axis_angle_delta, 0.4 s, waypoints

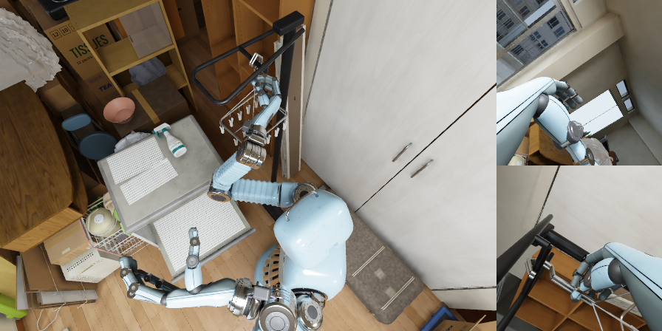R 254 -446 1570, 69 -71 14, -72 -70 -1, 0, tips 16 78 125, 24 95 127, 6 95 126, -11 94 123, -28 95 106. L 371 98 1680, 52 -85 9, -86 -52 2, 108, tips 16 -23 126, 25 -155 127, 6 -155 127, -11 -156 122, -28 -156 103. Camera 174 154 2193, 10 -44 -89, -99 -14 -4

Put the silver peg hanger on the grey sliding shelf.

right position: -1.2 -1.1 2.0; rotation: 0.70 -0.71 -0.01 4.7; gripper: 0.0; thumb: 0.1 0.9 -0.3; index: -0.1 -0.7 -0.3; middle: 0.0 -0.2 -0.1; ring: 0.0 -0.4 -0.1; little: 0.0 -0.1 0.0
left position: 0.0 0.1 0.0
